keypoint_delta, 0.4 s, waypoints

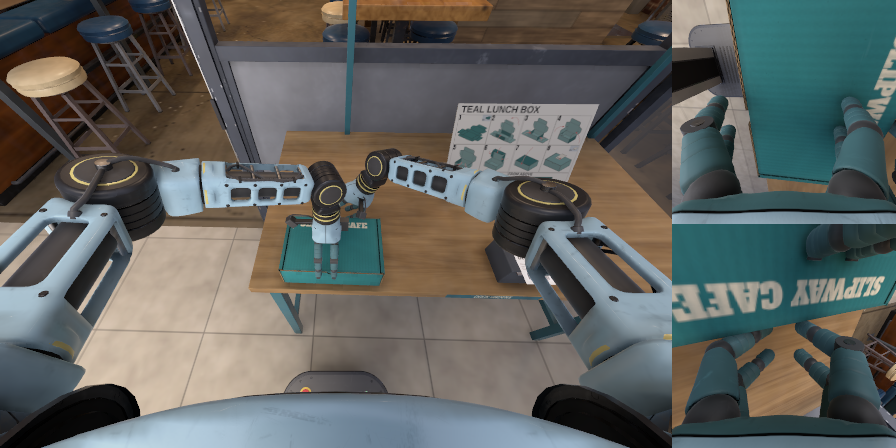R 19 577 458, -42 90 9, -91 -42 0, 22, tips 19 -19 131, 19 19 132, -19 19 131, -19 -19 131. L -21 552 307, 0 99 -10, 4 10 99, 112, tips 18 68 131, 19 -66 131, -19 -66 131, -19 68 130. Base. Head 0 54. Camera 1431, 0 81 58, 100 0 0

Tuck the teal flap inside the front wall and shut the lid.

R500491500506502503495498503t500495501i500504500m500504501r500496500 L499498501500500481501498509t500485501i500512500m500512500r500484502 B501500500
